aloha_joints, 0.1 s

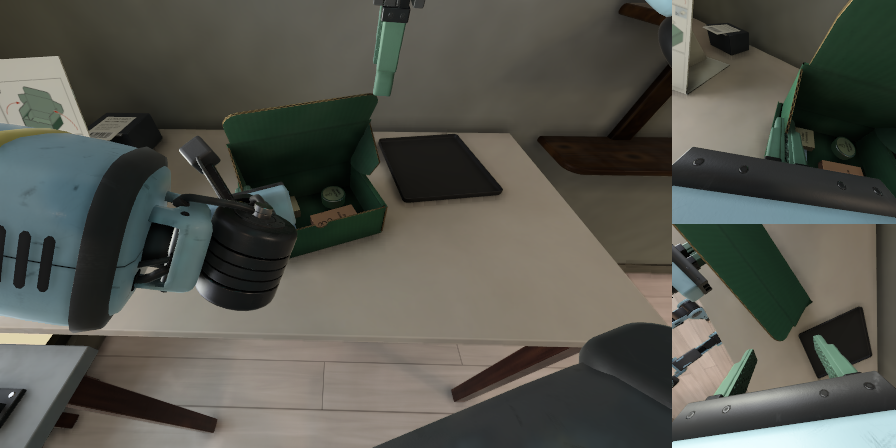R joints 150 31 -82 80 104 -110 -16, 567 -188 283, 9 1 -100, 92 -38 8, 80. L joints 151 10 -117 119 41 -88 124, 568 24 123, 90 6 -42, 7 -100 2, 2. Torso joints 257. Base. Head -17 48. Camera 233 -23 395, 64 -20 -74, -29 -96 0
[2.628, 0.170, -2.036, 2.072, 0.716, -1.543, 2.162, 0.02, 2.619, 0.540, -1.425, 1.390, 1.810, -1.918, -0.271, 0.72, 0.257, 0.000, 0.000, 0.000, -0.298, 0.839]

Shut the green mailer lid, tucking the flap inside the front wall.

[2.628, 0.170, -2.036, 2.070, 0.718, -1.542, 2.162, 0.00, 2.605, 0.374, -1.421, 1.216, 1.804, -1.938, -0.479, 0.72, 0.257, 0.000, 0.000, -0.001, -0.299, 0.837]
